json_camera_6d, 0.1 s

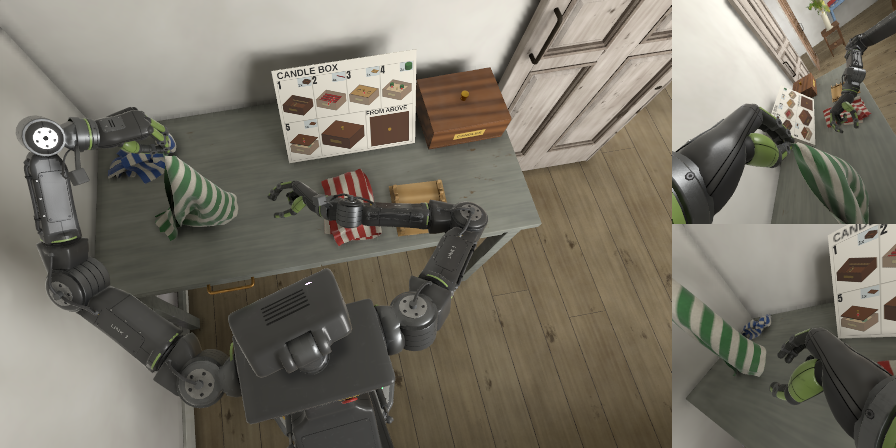R -164 -51 1176, -85 38 36, -25 -90 36, 40, tips 15 19 125, 24 74 126, 6 74 125, -10 40 66, -22 40 59. L -379 -164 930, 28 21 94, -82 56 12, 0, tips 17 -47 122, 24 -53 125, 6 -49 122, -10 -43 56, -22 -42 51. Base. Camera 2052, -2 -36 -93
{"right": {"position": [-0.164, -0.051, 1.176], "rotation": [-0.461, -0.213, -0.861, -0.251, -0.900, 0.357], "gripper": 0.040, "thumb": [0.015, 0.019, 0.125], "index": [0.024, 0.074, 0.126], "middle": [0.006, 0.074, 0.125], "ring": [-0.010, 0.040, 0.066], "little": [-0.022, 0.040, 0.059]}, "left": {"position": [-0.379, -0.164, 0.930], "rotation": [0.502, 0.801, -0.326, -0.819, 0.562, 0.120], "gripper": 0.000, "thumb": [0.017, -0.047, 0.122], "index": [0.024, -0.053, 0.125], "middle": [0.006, -0.049, 0.122], "ring": [-0.010, -0.043, 0.056], "little": [-0.022, -0.042, 0.051]}, "base": [0.000, 0.000, 0.000]}

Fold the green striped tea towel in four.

{"right": {"position": [-0.164, -0.051, 1.176], "rotation": [-0.461, -0.213, -0.862, -0.252, -0.900, 0.357], "gripper": 0.040, "thumb": [0.015, 0.019, 0.125], "index": [0.024, 0.074, 0.125], "middle": [0.006, 0.074, 0.125], "ring": [-0.010, 0.040, 0.066], "little": [-0.021, 0.040, 0.059]}, "left": {"position": [-0.377, -0.162, 0.925], "rotation": [0.369, 0.862, -0.349, -0.880, 0.444, 0.168], "gripper": 0.000, "thumb": [0.018, -0.061, 0.115], "index": [0.021, -0.043, 0.121], "middle": [0.006, -0.045, 0.120], "ring": [-0.010, -0.043, 0.056], "little": [-0.021, -0.041, 0.051]}, "base": [0.000, 0.000, 0.000]}
